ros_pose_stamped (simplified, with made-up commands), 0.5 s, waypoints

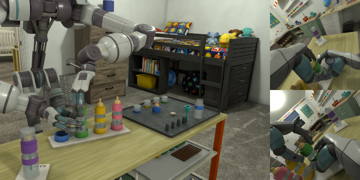R 591 -145 75, 64 73 -25, 75 -66 -1, 42, tips 22 27 153, 31 89 154, 6 90 154. L 591 -142 133, -2 0 -100, -70 72 1, 55, tips 21 -21 153, 29 -95 154, 5 -96 154. Base. Camera 1442 -705 509, -66 70 -27, 72 69 4
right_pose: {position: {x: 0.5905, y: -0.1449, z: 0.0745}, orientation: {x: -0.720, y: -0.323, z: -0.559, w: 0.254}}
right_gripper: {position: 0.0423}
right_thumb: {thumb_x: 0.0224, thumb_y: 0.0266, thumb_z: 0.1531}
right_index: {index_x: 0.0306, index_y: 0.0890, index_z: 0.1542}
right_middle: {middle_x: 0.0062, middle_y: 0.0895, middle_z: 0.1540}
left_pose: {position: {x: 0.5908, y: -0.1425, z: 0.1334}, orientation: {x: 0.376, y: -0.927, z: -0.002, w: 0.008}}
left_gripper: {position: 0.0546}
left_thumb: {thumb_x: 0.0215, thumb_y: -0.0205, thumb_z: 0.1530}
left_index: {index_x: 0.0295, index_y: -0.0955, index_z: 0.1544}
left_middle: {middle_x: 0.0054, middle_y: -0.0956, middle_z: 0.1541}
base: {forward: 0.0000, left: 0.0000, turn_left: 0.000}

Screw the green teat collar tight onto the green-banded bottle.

right_pose: {position: {x: 0.5906, y: -0.1447, z: 0.0746}, orientation: {x: -0.720, y: -0.322, z: -0.559, w: 0.254}}
right_gripper: {position: 0.0275}
right_thumb: {thumb_x: 0.0256, thumb_y: 0.0618, thumb_z: 0.1429}
right_index: {index_x: 0.0298, index_y: 0.0658, index_z: 0.1475}
right_middle: {middle_x: 0.0065, middle_y: 0.0764, middle_z: 0.1502}
left_pose: {position: {x: 0.5945, y: -0.1449, z: 0.1337}, orientation: {x: 0.697, y: -0.717, z: -0.003, w: 0.002}}
left_gripper: {position: 0.0544}
left_thumb: {thumb_x: 0.0216, thumb_y: -0.0202, thumb_z: 0.1530}
left_index: {index_x: 0.0295, index_y: -0.0954, index_z: 0.1545}
left_middle: {middle_x: 0.0054, middle_y: -0.0960, middle_z: 0.1541}
